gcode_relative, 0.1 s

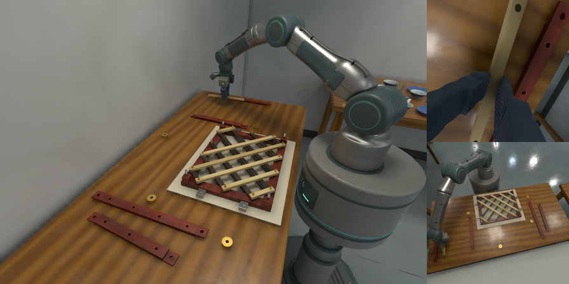R 410 -665 44, -8 -26 -96, -30 -91 28, 14. Base. Camera 522 604 576, -3 -83 -56, -100 2 2

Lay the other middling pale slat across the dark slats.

G91 G1 X0.5 Y13.3 Z13.3 A-0.3 B0.1 C6.9 S8.8
